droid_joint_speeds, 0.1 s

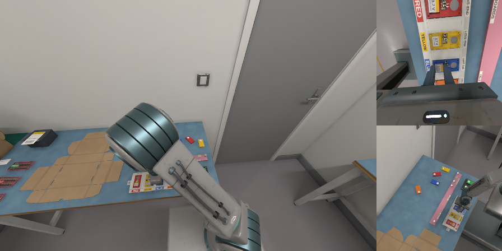R joints -68 33 -23 129 33 24 105, 317 289 35, 0 0 -100, 100 5 0, 20. Torso joints 537. Base. Camera 6 146 733, 73 -4 -68, -5 -100 0

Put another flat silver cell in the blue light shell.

[0.03, 0.04, 0.04, -0.01, 0.03, -0.04, -0.03, 0.84, 0.000, 0.000, 0.000, 0.00]
